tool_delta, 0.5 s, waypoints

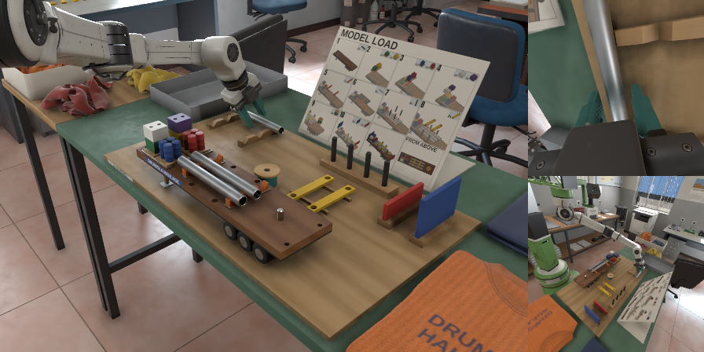R -36 566 1266, 33 90 28, -68 44 -59, 40. Base. Camera 606, -1 51 86, 100 2 0

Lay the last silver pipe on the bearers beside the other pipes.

R500500500498500501460 B500500500
